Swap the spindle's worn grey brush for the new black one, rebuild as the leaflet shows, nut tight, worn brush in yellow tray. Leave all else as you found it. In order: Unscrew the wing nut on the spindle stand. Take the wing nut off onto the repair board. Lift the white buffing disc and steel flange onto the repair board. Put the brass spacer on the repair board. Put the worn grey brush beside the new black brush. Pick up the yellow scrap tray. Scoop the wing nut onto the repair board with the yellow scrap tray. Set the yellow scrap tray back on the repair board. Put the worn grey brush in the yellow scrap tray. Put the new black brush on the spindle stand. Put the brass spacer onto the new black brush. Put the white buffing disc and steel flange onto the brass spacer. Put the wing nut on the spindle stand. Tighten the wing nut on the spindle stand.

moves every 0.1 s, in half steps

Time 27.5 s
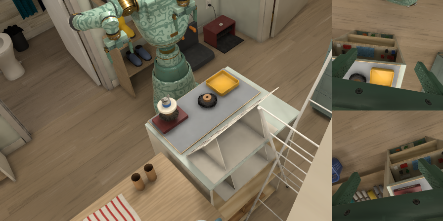C550 R403740545499600501586500551110e349705588 L490736590500600501586500551110e539680644

hold
R500498502 B501500500
B505500500
R500500500 B510500500
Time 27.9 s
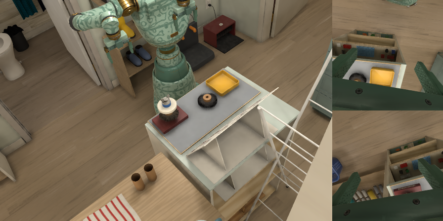C550 R403739545499600501586500551110e349705588 L490736589500600500586500551110e539680643

L502500500 B514500500
B518500500
L500498500 B521500500
B524500500
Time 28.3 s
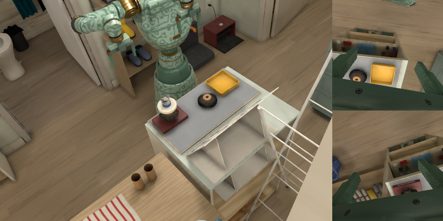C550 R408740538499600501586500551110e353705581 L495736582500600501586500551110e543680637

B526500500
B527500500
B526500501
B525500501
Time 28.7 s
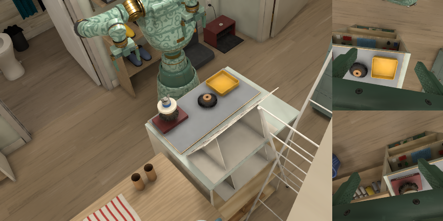C550 R414740528499600501586500551110e359705572 L501736573500600501586500551110e549680628

B524500500
B521500500
B517500500
B512500500
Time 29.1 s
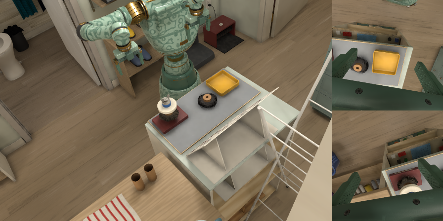C550 R418740520499600501586500551110e363705564 L505736565500600501586500551110e553680620

B508500500
hold
hold
hold
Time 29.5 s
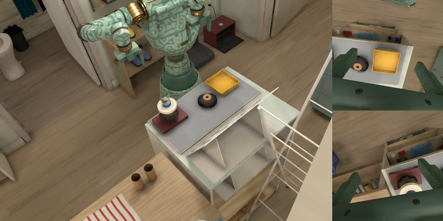C550 R419740519499600501586500551110e364705562 L506736564500600501586500551110e554680618

hold
hold
R502500498500498500480 L502500504
R515502488500484500500 L506500525
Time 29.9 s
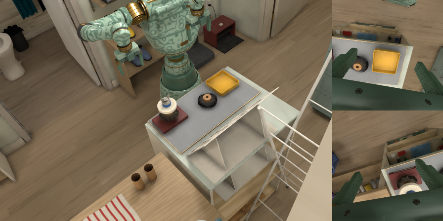C550 R419740519499600501585500553090e364705562 L506736565500600501586500551110e555680618

R531502475500464500500 L513498550
R551504457498444500500 L522498579
R566506444498430500500 L528500599
R571510439498422500500 L529500608
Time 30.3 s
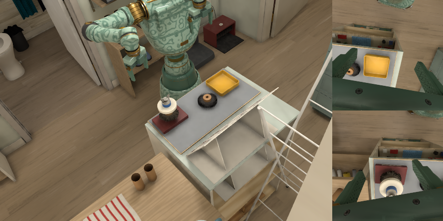C550 R430741509499600501555500584090e374701555 L510736583500600500586500551110e565678627

R571510439498418498480 L527500605
R571510439496418498500 L519498584
R571508437496420500500 L514498560
R571508437496420500500 L507500531
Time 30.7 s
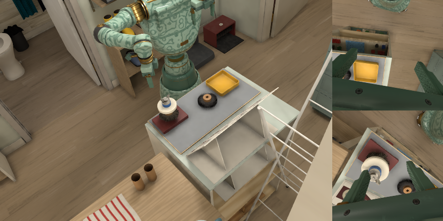C550 R445744496500600501499499600070e391700545 L514736598500600500586500551110e575677637

R566510440498424500500 L503500510
R553508453498440500500 L500500502
R538506468498458500500
R518500484496478500500
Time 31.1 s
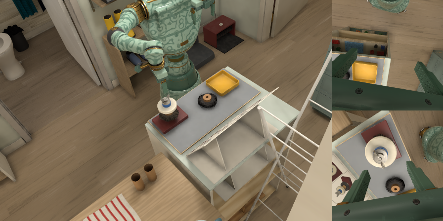C550 R456746488500600501460499592070e407703540 L514736599500600501586500551110e575677638

R505498494
hold
hold
hold
hold
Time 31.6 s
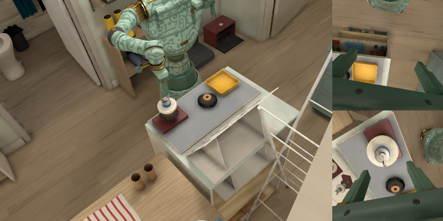C550 R456746487500600500459500591070e407703540 L514736599500600501586500551110e575677638

hold
R500496500
hold
hold
hold
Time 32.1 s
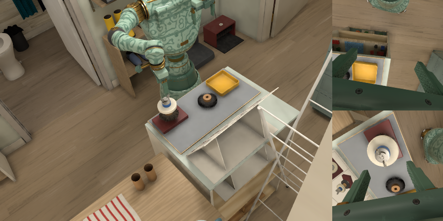C550 R456745487500600500459500591070e408703540 L514736599500600501586500551110e575677638

R501520494500500500496
R501544488
R502566484
R502574484e503534494
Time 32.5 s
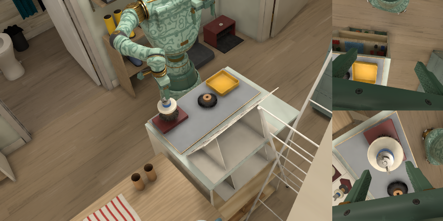C550 R456756484500600500459500591066e409708539 L514736599500600501586500551110e575677638

R499562490e500524496
R498542496
R500520500
hold
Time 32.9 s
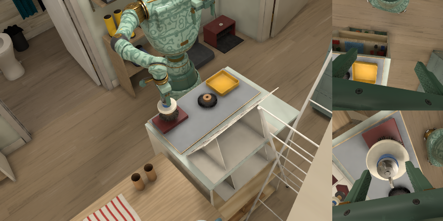C550 R456764483500600500459500591066e409712538 L514736599500600501586500551110e575677638

R500498502
R500498502500500498460
R500498502500500500460
R500498502500500500460
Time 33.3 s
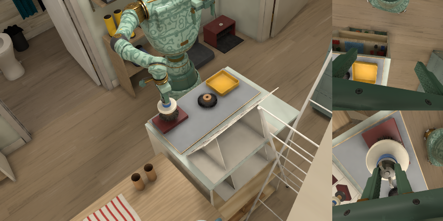C550 R456764483500600500459500591025e408712538 L514736599500600501586500551110e575677638

R500498500500500500474
hold
hold
R500498502500492500500
R500498502500460500500
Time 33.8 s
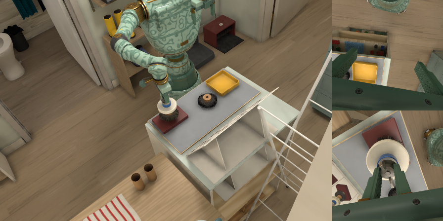C550 R456764483500600500458500591023e409712538 L514736599500600501586500551110e575677638

R500498502500426500500
R500498502498410500500
R500498502498406500500
R500498502498406500500
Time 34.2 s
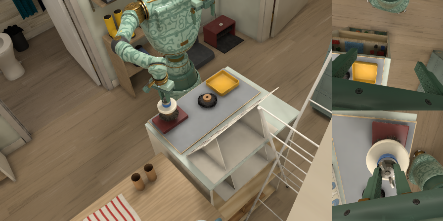C550 R456764483500600500414500550023e409715538 L514736599500600501586500551110e575677638

R500498502498406502500
R500498500498406502500e502508500
R500498500500410500539
R500498500500444500500
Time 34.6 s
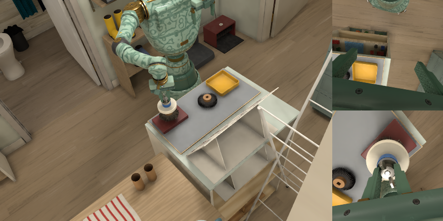C550 R456764483500600500401500484038e409717538 L514736599500600501586500551110e575677638

R500500502500480500500
R500500502
R502498502
R512490503
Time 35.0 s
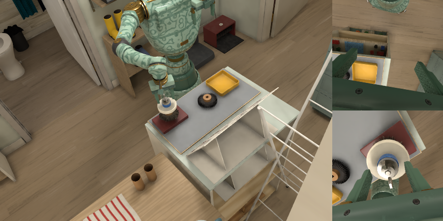C550 R456764484500600500403500475062e409718538 L514736599500600501586500551110e575677638

R524482502
R531484487500498502500
R537492472498496500500
R546498481498494500500
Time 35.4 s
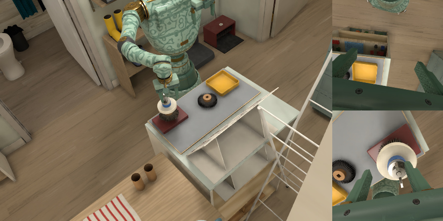C550 R462761481500600500403500474063e418716537 L514736599500600501586500551110e575677638

R552500505500494500500
R541498534500494500500
R523498555
R492498559500496500500
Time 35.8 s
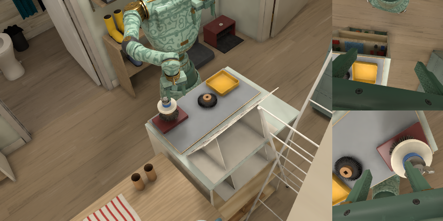C550 R470761486500600500404500470063e420716537 L515736599500600501586500551110e575677638

R467498551500494498500
R451498525
R448500501502496500500
R459500472502496500500e490496501
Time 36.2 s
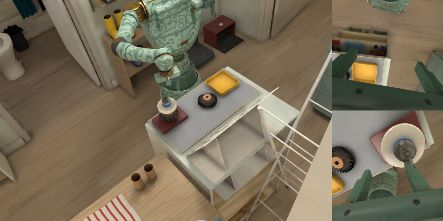C550 R462761492500600500406500467062e407717538 L514736599500600501586500552110e575677638

R477498451502496500500
R506498444500494500500
R531498453498494502500
R546498479498494502500
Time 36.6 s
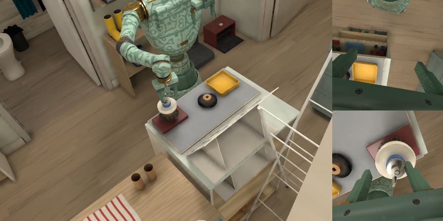C550 R462761482500600501407500463063e416717537 L514736599500600501586500551110e575677638

R552496503
R543496533498496500500
R523498553498494498500
R492500559500494498500
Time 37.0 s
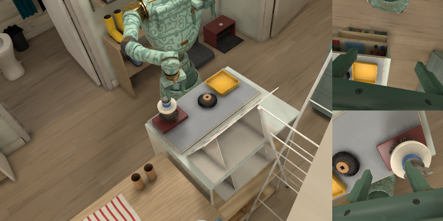C550 R470761487500600499408500460063e418717537 L515736599500600501586500551110e575677638

R466498553502496500500
R453498527502496500500
R448498501502496500500
R459500472502496500500
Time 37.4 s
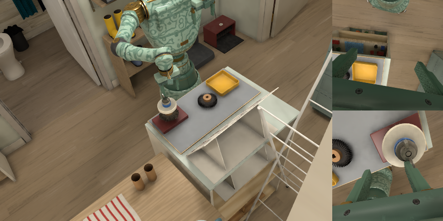C550 R462761493500600500410500456062e406718538 L514736599500600501586500551110e575677638

R477500453500496500500
R506498446500494500500
R531498453500494502500
R549498477
